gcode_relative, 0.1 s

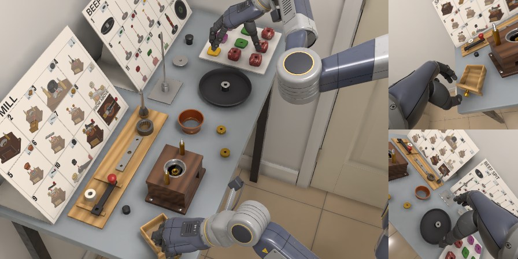R 553 -300 212, 0 0 -100, 94 34 0, 96, tips 15 -12 123, 21 106 124, 4 106 125, -13 107 122, -28 104 102. L 496 234 86, 19 -2 -98, -96 -23 -18, 38, tips 15 -21 124, 24 -73 125, 6 -74 125, -10 -40 66, -21 -39 59. Base. Camera 251 706 1127, 25 -59 -77, -92 -38 -1

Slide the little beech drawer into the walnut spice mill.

T2 G91 G1 X1.1 Y-1.3 Z0.7 A0.1 B-0.8 C-3.5 S39.8
